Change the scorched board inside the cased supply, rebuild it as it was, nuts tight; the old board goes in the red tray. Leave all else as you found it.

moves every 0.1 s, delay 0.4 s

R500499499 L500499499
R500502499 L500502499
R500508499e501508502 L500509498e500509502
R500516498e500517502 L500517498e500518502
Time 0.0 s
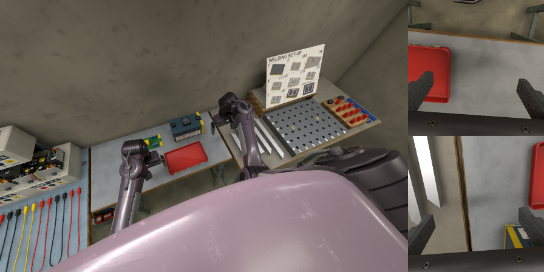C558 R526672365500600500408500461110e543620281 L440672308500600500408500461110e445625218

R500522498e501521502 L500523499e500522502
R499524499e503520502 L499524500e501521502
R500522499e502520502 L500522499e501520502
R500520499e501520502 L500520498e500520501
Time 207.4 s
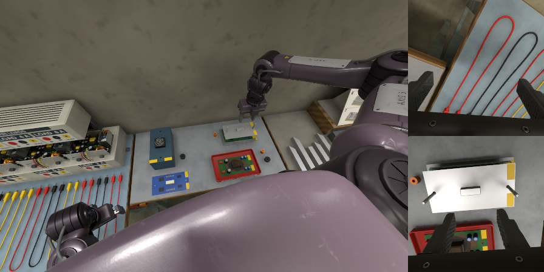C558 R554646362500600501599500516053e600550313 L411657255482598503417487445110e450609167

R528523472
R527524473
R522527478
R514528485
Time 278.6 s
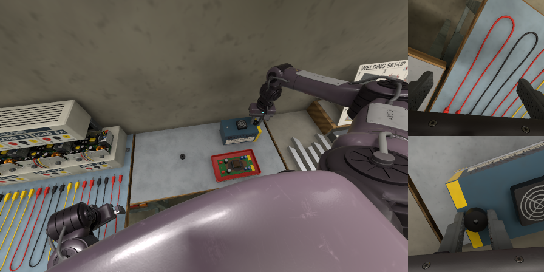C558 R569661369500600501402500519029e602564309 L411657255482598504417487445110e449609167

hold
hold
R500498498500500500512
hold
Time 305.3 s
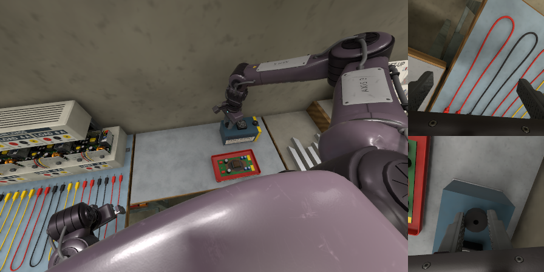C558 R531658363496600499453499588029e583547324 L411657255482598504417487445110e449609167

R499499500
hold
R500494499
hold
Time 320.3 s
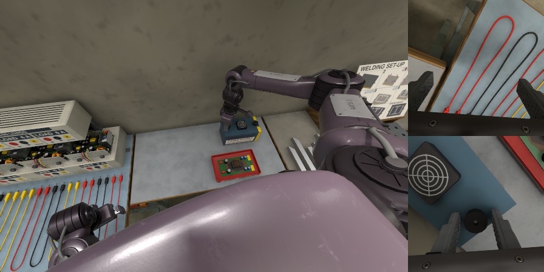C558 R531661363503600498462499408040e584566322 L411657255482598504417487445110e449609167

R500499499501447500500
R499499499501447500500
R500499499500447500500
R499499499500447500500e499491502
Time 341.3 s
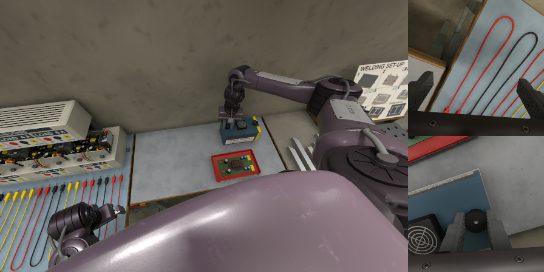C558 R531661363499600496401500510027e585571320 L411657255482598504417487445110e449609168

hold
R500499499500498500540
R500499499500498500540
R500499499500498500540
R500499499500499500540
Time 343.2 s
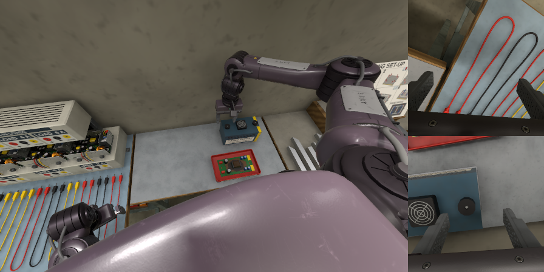C558 R526646362500600499402499482070e584557323 L411657255482598503417487445110e449609167

hold
R500499499
hold
hold
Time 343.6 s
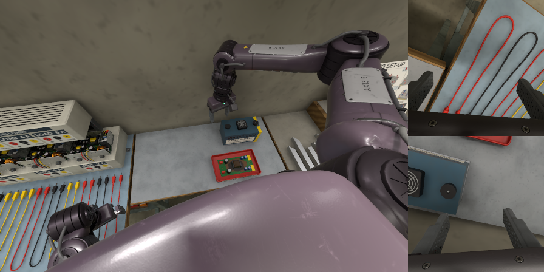C558 R518638360500600500412500452070e579546326 L411657255482598504417487445110e450609167

hold
hold
hold
hold
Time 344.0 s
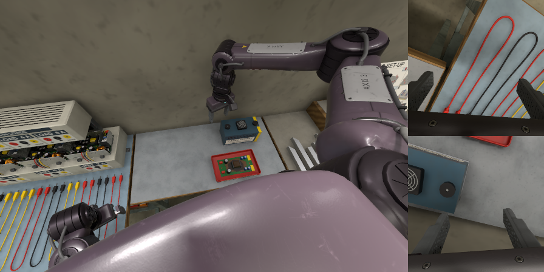C558 R517638360500600500413500450070e578546326 L411658255482598504417487445110e449609167

hold
hold
hold
hold
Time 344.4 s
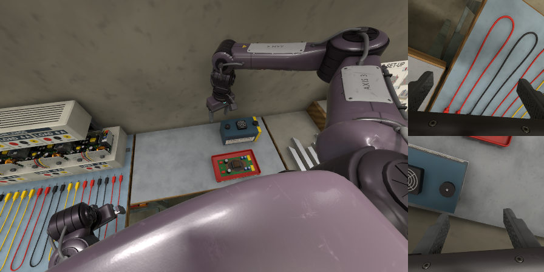C558 R517638360500600500413500450070e579546326 L411658255482598504417487445110e450609167

hold
hold
hold
hold
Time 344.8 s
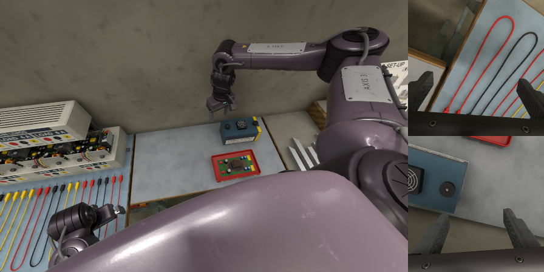C558 R517638360500600500413500450070e579546326 L411658255482598504417487445110e450609167

done
